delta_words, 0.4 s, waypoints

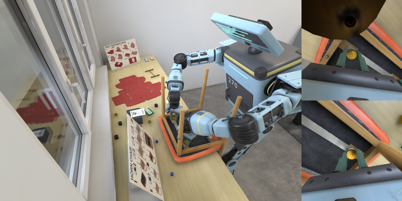R 119 872 869, 0 100 0, -89 -1 46, 28. L 171 872 650, 1 100 0, -61 0 79, 29. Base. Camera 945, -4 62 78, 100 6 0

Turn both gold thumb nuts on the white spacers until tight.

R left 1 up 1 cw 51 tipleft 1 close 8 L right 1 up 1 cw 51 close 8 B500500500
